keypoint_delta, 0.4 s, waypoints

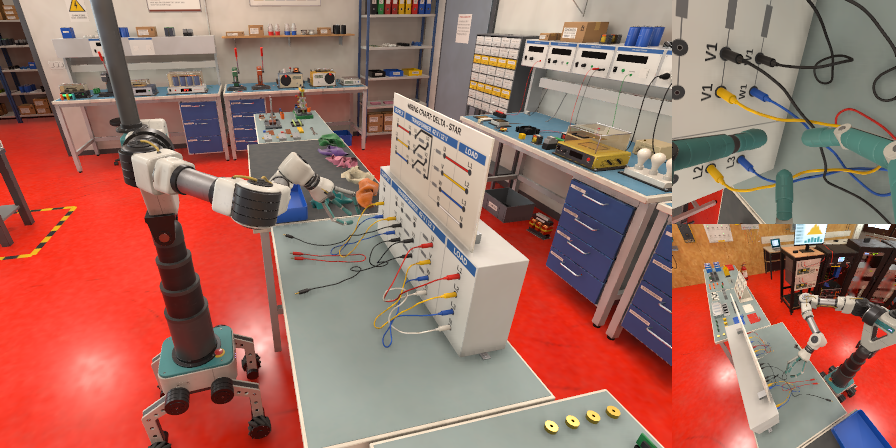R 53 620 1209, 64 72 26, -76 63 12, 35, tips 0 -23 199, 20 12 199, -20 12 199. Base. Camera 1619, -1 48 88, 100 1 0

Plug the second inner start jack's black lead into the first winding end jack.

R489492545389588480392517527t500499500i500500500m500500500
